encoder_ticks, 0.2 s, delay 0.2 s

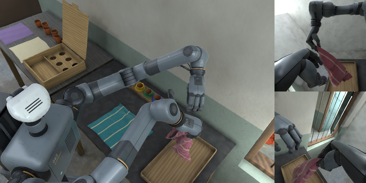R joints 117 33 -84 85 86 -67 92, 617 153 1170, 1 31 -95, 100 -6 -1, 0, tips 17 42 124, 24 53 125, 6 48 125, -13 47 121. L joints 70 60 -19 64 114 -104 -47, 614 289 1161, -3 -23 -97, -18 96 -23, 37, tips 17 -20 123, 26 -74 125, 6 -74 125, -15 -74 121. Torso joints 598. Base. Camera 511 -397 1945, -13 67 -73, 98 20 0
3382,2424,1087,3010,3022,1287,3090,0,17,42,124,24,53,125,6,48,125,-13,47,121,2844,2728,1831,2779,3346,864,1518,37,17,-20,123,26,-74,125,6,-74,125,-15,-74,121,598,0,0,2048

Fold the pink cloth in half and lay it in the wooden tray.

3416,2419,1075,3016,3044,1226,3079,0,20,64,114,23,36,118,6,41,121,-13,48,121,2798,2790,1827,2860,3312,922,1680,37,17,-20,123,26,-74,125,6,-74,125,-15,-74,121,601,0,0,2048
